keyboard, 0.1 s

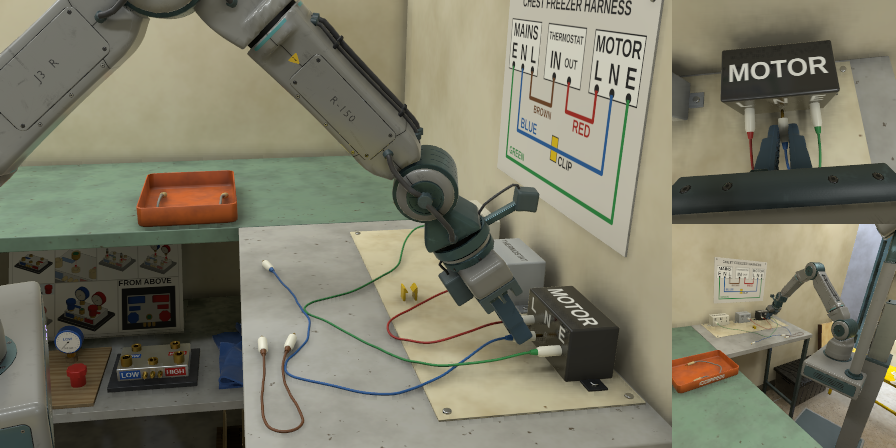R 220 399 765, 54 84 7, 13 -1 -99, 10. Camera 444, 0 33 95, 100 0 0

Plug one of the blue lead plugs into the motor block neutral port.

> d4 x10
